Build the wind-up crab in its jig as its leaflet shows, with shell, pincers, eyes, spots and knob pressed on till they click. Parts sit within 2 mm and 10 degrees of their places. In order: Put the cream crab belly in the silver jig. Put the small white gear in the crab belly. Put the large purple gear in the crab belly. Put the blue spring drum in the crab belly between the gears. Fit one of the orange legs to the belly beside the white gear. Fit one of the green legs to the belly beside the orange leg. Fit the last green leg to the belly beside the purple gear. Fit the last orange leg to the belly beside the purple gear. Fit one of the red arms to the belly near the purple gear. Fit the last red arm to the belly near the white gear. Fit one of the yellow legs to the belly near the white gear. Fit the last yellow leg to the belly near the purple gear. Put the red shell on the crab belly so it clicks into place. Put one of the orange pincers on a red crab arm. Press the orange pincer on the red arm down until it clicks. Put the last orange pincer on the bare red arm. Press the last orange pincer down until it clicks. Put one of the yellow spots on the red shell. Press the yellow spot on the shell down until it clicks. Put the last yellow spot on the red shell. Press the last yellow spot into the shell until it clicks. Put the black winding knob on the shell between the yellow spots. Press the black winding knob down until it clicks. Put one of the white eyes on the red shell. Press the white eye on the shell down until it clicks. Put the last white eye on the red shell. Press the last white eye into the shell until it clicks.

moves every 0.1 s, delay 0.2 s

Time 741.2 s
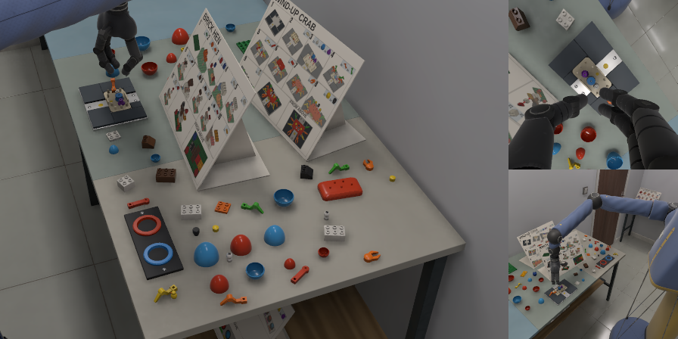C542 R409779661492600501410493542018t500479676i515519678m485520678e452655568

R531501443499524500500e538509447
R532500444499526499500e535509444
R532501444499528499500e531508444
R532502444499529500500e528508442
R531500444499529500500e524506443
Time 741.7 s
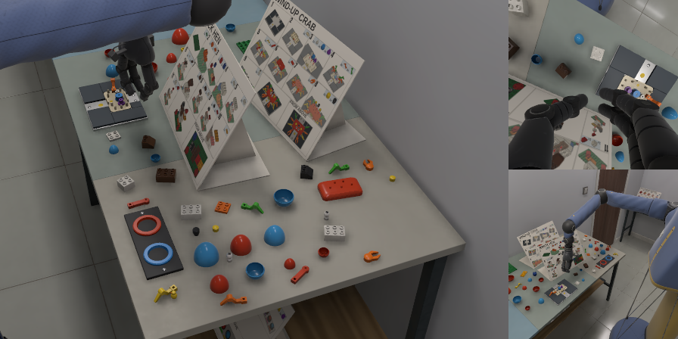C542 R427778629494600504436493576018t500479676i515519678m485520678e475656538

R530500442498529499500e521504443
R529497442498529499500e518503442
R528494443498528500500e515501441
R528492443498528500500e512489443
R528492442498529500500
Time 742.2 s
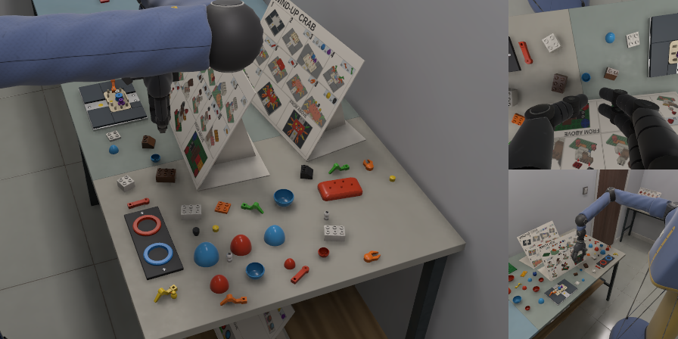C542 R445778597498600505487495599018t500479676i515519678m485520678e488659504

R528491443499529500500e507485439
R530494443499528500500e504488441
R534494447498528500500
R539498452498528500500
R543505458498528500500e496505453
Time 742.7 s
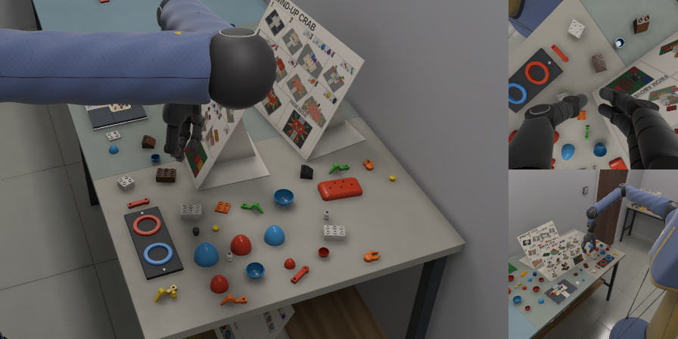C542 R462774565500600504541497591018t500479676i515519678m485520678e493652470

R546511468498525500500e496505466
R547516478498521500500e497505479
R545521488499516500500
R541521496499512499500
R534520501499507499500
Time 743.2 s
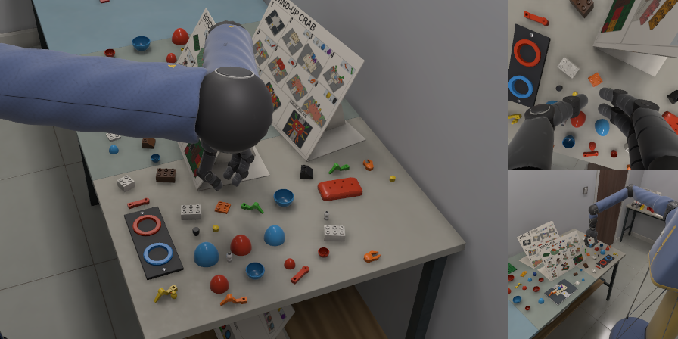C542 R488781547499600501579500562018t500479676i515519678m485520678e491654447

R525517504500503499500
R517511505
R510507503
R504504502
R501501502
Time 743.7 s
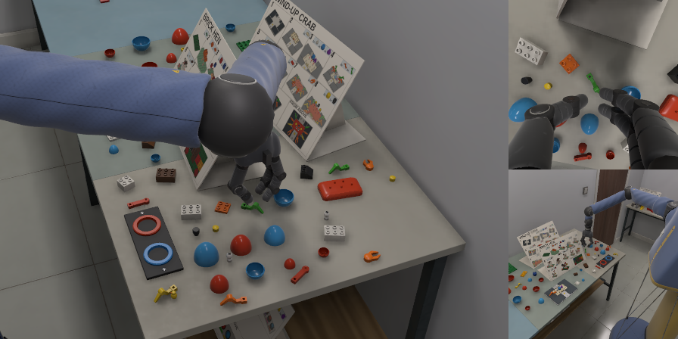C542 R504791547499600500584501554018t500479676i515519678m485520678e491659450

hold
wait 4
R498498500
hold
hold
R498497500
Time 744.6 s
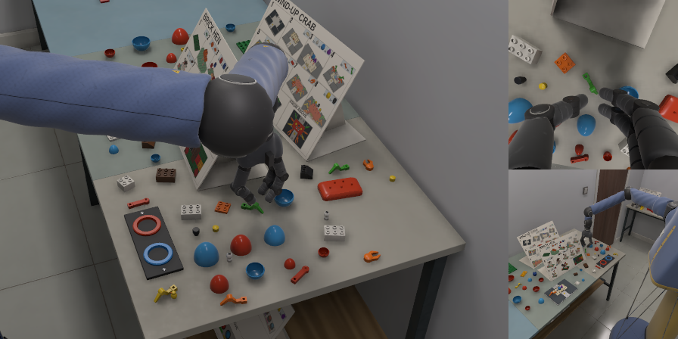C542 R505792548500600500584500554018t500479676i515519678m485520678e491660451

R498495500
R499491500500499500500e500496499
R498487500500496500500e500494499
R497483501500490500500e500492498
R496481501500485500500e500491498
R494481502500479500500e501491502
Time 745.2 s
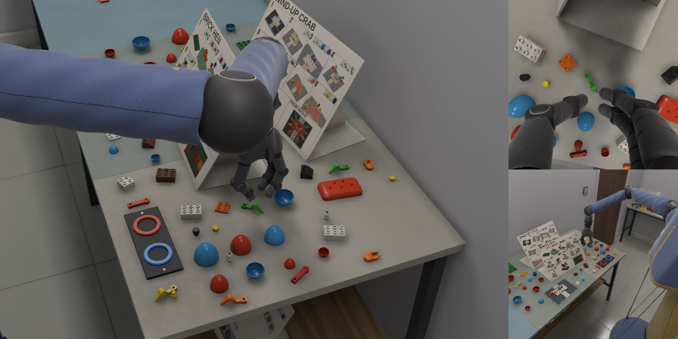C542 R504788548500600500581500558018t500479676i515519678m485520678e491658450

R491485504500474500500
R489493505499471500500
R489500505499469500500
R491508505500470500500e501501508
R495513503500472500500e501502509
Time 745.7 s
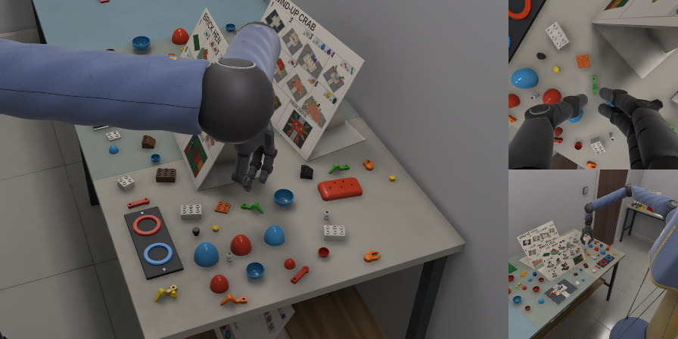C542 R501781550500600500546500589018t500479676i515519678m485520678e492653450

R500514500500477500500e501503508
R503514499500483500500e500504504
R504512497500489500500
R503507498500494500500
R502504499
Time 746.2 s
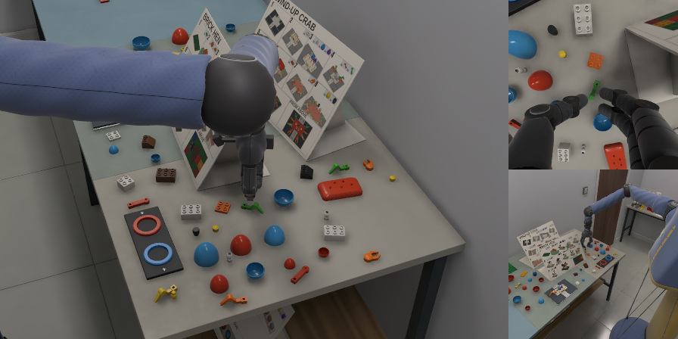C542 R501790550500600500502500600018t500479676i515519678m485520678e492654455

hold
R499499500
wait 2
R499497500
R499495500
R498491500500501500500
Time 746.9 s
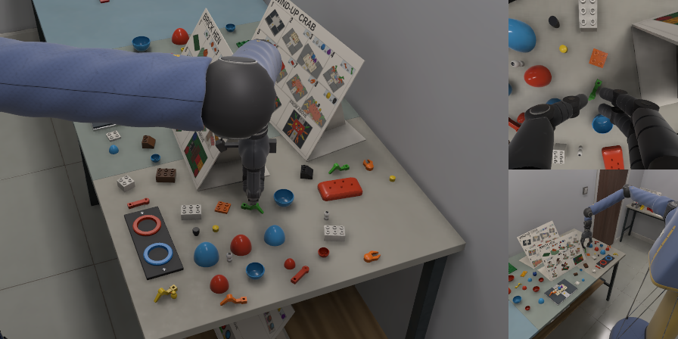C542 R502791550500600500500500600018t500479676i515519678m485520678e492655455

R498487500500504500500
R499481500500509500500
R501478500500514500500
R504479497500520500500
R506482495500526499500e500497493
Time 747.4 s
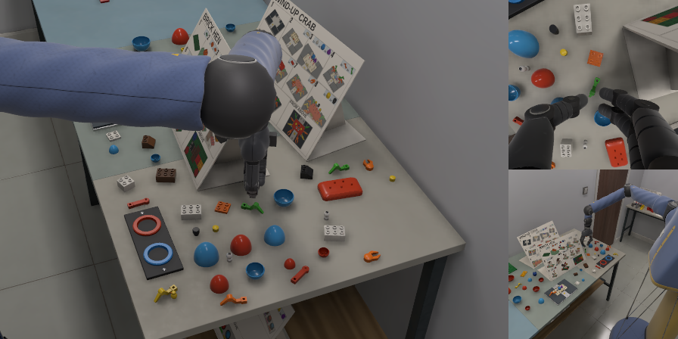C542 R502784550500600500513500599018t500479676i515519678m485520678e492652452

R508491493500529500500e500501494
R508500493500530500500e500506496
R505510494500529500500e500509499
R502516498500527500500
R498518501500522500500
